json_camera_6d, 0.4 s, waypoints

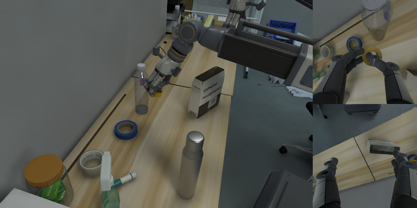R 283 -254 892, -3 80 60, -62 46 -64, 126, tips 0 -75 146, 12 74 147, -12 74 147. L -11 -48 855, -47 68 56, 65 -16 74, 3, tips 0 10 145, 12 -9 147, -12 -9 146. Camera 628, 3 -80 -60
{"right": {"position": [0.283, -0.254, 0.892], "rotation": [0.783, 0.388, -0.485, -0.621, 0.457, -0.637], "gripper": 0.126, "thumb": [0.000, -0.075, 0.146], "index": [0.012, 0.074, 0.147], "middle": [-0.012, 0.074, 0.147]}, "left": {"position": [-0.011, -0.048, 0.855], "rotation": [-0.598, -0.712, 0.367, 0.648, -0.161, 0.744], "gripper": 0.003, "thumb": [0.000, 0.010, 0.145], "index": [0.012, -0.009, 0.147], "middle": [-0.012, -0.009, 0.146]}}

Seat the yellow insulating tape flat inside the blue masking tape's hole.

{"right": {"position": [0.283, -0.254, 0.893], "rotation": [0.783, 0.389, -0.485, -0.621, 0.457, -0.637], "gripper": 0.126, "thumb": [0.000, -0.075, 0.146], "index": [0.012, 0.074, 0.147], "middle": [-0.012, 0.074, 0.147]}, "left": {"position": [-0.100, 0.004, 0.828], "rotation": [-0.695, -0.627, 0.352, 0.519, -0.098, 0.849], "gripper": 0.000, "thumb": [0.000, -0.004, 0.138], "index": [0.012, 0.003, 0.141], "middle": [-0.012, 0.002, 0.141]}}
